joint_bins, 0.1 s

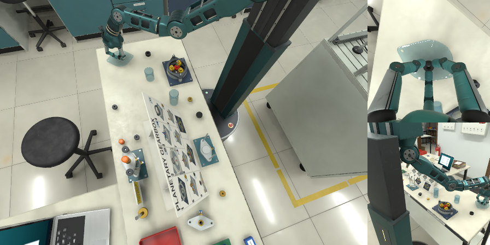R joints 44 43 52 22 -60 145, 531 -381 32, 2 -1 -100, -97 23 -2, 18, tips 0 -17 152, 14 8 151, -16 9 151. Torso joints 682. Base. Camera 615 379 787, -24 -29 -93, -85 52 6

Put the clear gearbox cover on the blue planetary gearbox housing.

127 119 147 133 123 121 5 128 128 128 127 127 128 129 127 128 128 128 128 128
